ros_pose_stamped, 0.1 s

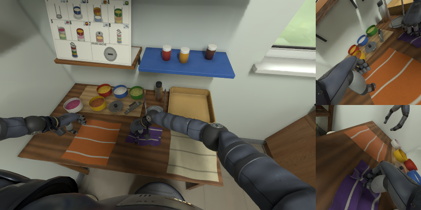R 441 184 17, 0 -1 -100, -6 100 -1, 1, tips 15 36 126, 22 52 126, 3 50 126, -12 47 122, -28 49 109. L 385 487 133, 0 0 -100, -98 20 0, 42, tips 15 -18 124, 21 -75 125, 4 -76 126, -12 -76 122, -27 -78 110. Base. Head 8 52. Camera 123 11 751, 61 9 -79, 14 -99 0
right_pose: {position: {x: 0.4411, y: 0.1840, z: 0.0165}, orientation: {x: -0.030, y: 1.000, z: -0.004, w: 0.001}}
right_gripper: {position: 0.0006}
right_thumb: {thumb_x: 0.0151, thumb_y: 0.0356, thumb_z: 0.1258}
right_index: {index_x: 0.0222, index_y: 0.0521, index_z: 0.1262}
right_middle: {middle_x: 0.0030, middle_y: 0.0503, middle_z: 0.1261}
right_ring: {ring_x: -0.0123, ring_y: 0.0469, ring_z: 0.1219}
right_little: {little_x: -0.0279, little_y: 0.0490, little_z: 0.1091}
left_pose: {position: {x: 0.3848, y: 0.4867, z: 0.1326}, orientation: {x: -0.632, y: 0.775, z: 0.001, w: 0.001}}
left_gripper: {position: 0.0420}
left_thumb: {thumb_x: 0.0148, thumb_y: -0.0183, thumb_z: 0.1245}
left_index: {index_x: 0.0210, index_y: -0.0750, index_z: 0.1254}
left_middle: {middle_x: 0.0038, middle_y: -0.0756, middle_z: 0.1256}
left_ring: {ring_x: -0.0125, ring_y: -0.0759, ring_z: 0.1218}
left_little: {little_x: -0.0274, little_y: -0.0779, little_z: 0.1097}
base: {forward: 0.0000, left: 0.0000, turn_left: 0.000}
head: {pan: 0.140, tilt: 0.908}

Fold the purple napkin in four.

right_pose: {position: {x: 0.4415, y: 0.1817, z: 0.0249}, orientation: {x: -0.030, y: 1.000, z: -0.006, w: 0.000}}
right_gripper: {position: 0.0000}
right_thumb: {thumb_x: 0.0169, thumb_y: 0.0573, thumb_z: 0.1186}
right_index: {index_x: 0.0198, index_y: 0.0398, index_z: 0.1214}
right_middle: {middle_x: 0.0039, middle_y: 0.0447, middle_z: 0.1236}
right_ring: {ring_x: -0.0123, ring_y: 0.0465, ring_z: 0.1218}
right_little: {little_x: -0.0279, little_y: 0.0489, little_z: 0.1091}
left_pose: {position: {x: 0.3855, y: 0.4868, z: 0.1322}, orientation: {x: -0.632, y: 0.775, z: 0.001, w: 0.001}}
left_gripper: {position: 0.0421}
left_thumb: {thumb_x: 0.0149, thumb_y: -0.0181, thumb_z: 0.1246}
left_index: {index_x: 0.0210, index_y: -0.0751, index_z: 0.1254}
left_middle: {middle_x: 0.0038, middle_y: -0.0756, middle_z: 0.1255}
left_ring: {ring_x: -0.0125, ring_y: -0.0761, ring_z: 0.1218}
left_little: {little_x: -0.0273, little_y: -0.0781, little_z: 0.1097}
head: {pan: 0.142, tilt: 0.908}
